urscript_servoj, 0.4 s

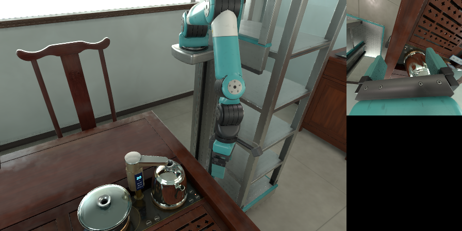R joints -64 64 89 2 20 124, 470 375 157, 8 11 -99, 86 49 13, 94. Torso joints 838. Camera 900 713 714, -46 -68 -57, -83 56 1
servoj([-1.1158, 1.1099, 1.5501, 0.0271, 0.3415, 2.1579])
rq_move(1)
set_torso([0.838])

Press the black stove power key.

servoj([-1.1156, 1.0728, 1.5875, -0.0046, 0.3156, 2.2025])
